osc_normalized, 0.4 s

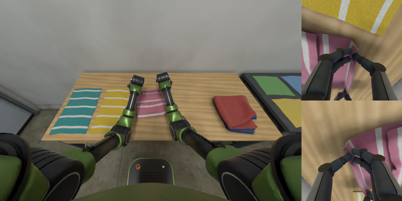R 714 -88 852, 10 0 -100, -99 10 -10, 0, tips 0 -7 143, 12 8 144, -12 7 144. L 683 99 853, 10 -1 -99, 97 21 10, 0, tips 0 8 143, 12 -7 144, -12 -7 145. Base. Head 0 54. Camera 107 0 1534, 58 0 -81, 0 -100 0

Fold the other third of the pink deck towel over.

[-0.171, -0.023, 0.158, 0.003, -0.136, 0.001, 1.00, 0.000, 0.000, 0.000, 0.000, 0.000, 0.000, 0.000, 0.000, 0.000, -0.178, -0.024, 0.154, 0.006, -0.133, 0.000, 1.00, 0.000, 0.000, 0.000, 0.000, 0.000, 0.000, 0.000, 0.000, 0.000, 0.000, 0.000, 0.000, 0.000, 0.000]
